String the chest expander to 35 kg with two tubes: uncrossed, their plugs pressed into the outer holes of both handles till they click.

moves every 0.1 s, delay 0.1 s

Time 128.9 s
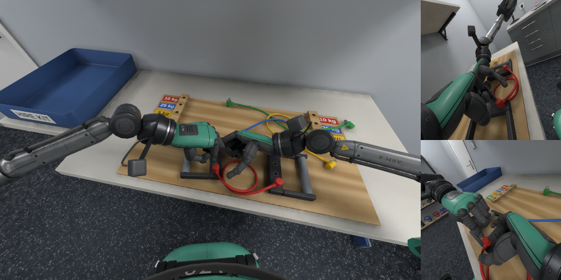C552 R514593305428557461456506589048t515504624i515589626m507544574r490540566l478539560e626549252 L507590301535594497408534483000t521457581i518457623m506456574r490460567l477461560e394564260

R531468503 L480469511500490506500
R529469502 L475467514500487507500
R521477500 L479474512500489507500i500498501
R512487500 L487485507500493504500
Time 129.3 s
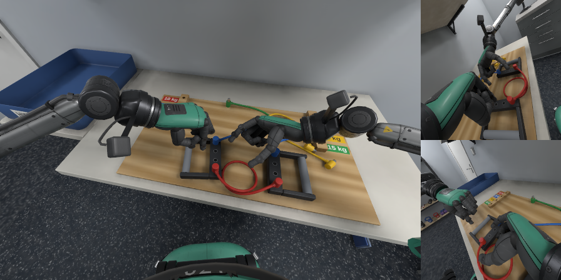C552 R526581306428557461456506590048t515504624i515589626m507544574r490540566l478539560e630539245 L498579306528596502409527469000t521457581i518456623m506456574r490460567l477461560e390557261

R507493500 L493493504499496503500
R507494500 L494494504500496502500i499498501
R507493499 L494493504500496502500i499498501
R507493499 L494493503500497502500
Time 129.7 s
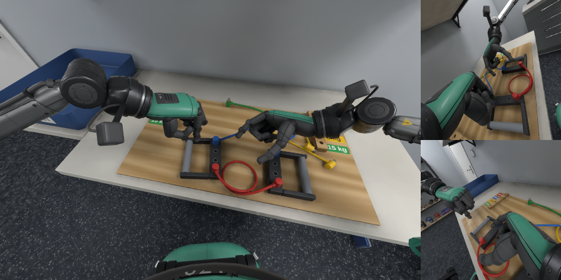C552 R529577305428557461456506590048t515504624i515589626m507544574r490540566l478539560e631535241 L495575308524597503410523463000t521456581i518454624m506456574r490460567l477461560e389554260

R506493500 L494493503499497502500
R507494500 L494494504499496503500
R507494500e501501494 L494494504500496503500e500497501
R509491499e501504490 L491491505500495503500e497490500
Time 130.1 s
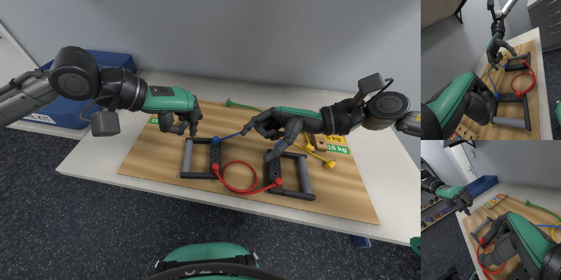C552 R532575305428557461456506590048t515504624i515589626m507544574r490540566l478539560e631532239 L492572310520598504412520458000t521456580i517452624m506456574r490460567l477461560e389552261

R513485499e501505486 L487486507499493504500
R518479497e502505481 L483482510499491505500e498491501
R521477496 L481481511498490506500e498487502
R523475496 L476477514498489506500
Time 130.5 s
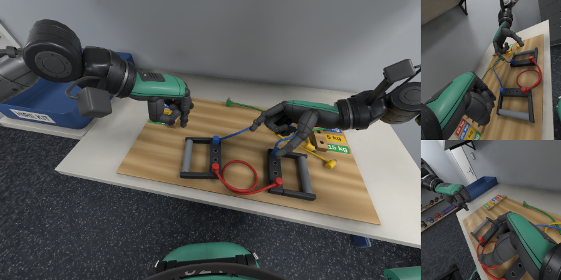C552 R538568304428557461456505590048t515504624i515589626m507544574r490540566l478539560e632534232 L486566313514599504416514447000t521456580i517452624m506456574r490460567l477461560e388547261

R525476496 L472474517498489506500
R523477497 L473475517498492504500
R518482497 L478480513499496503500
R510489498 L487488507
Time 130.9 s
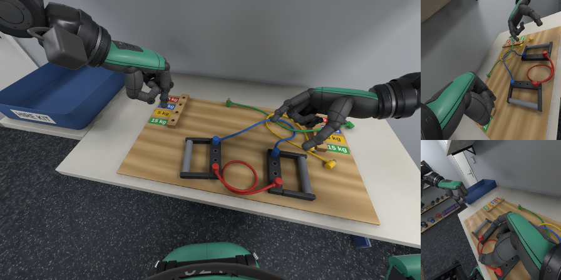C552 R546560303427557461456506590048t515504624i515589626m507544574r490540566l478539560e632534226 L476557319508600503422508438000t521456580i517452624m506456574r490460567l477461560e387543261

hold
hold
hold
hold
R500500500 L500500500
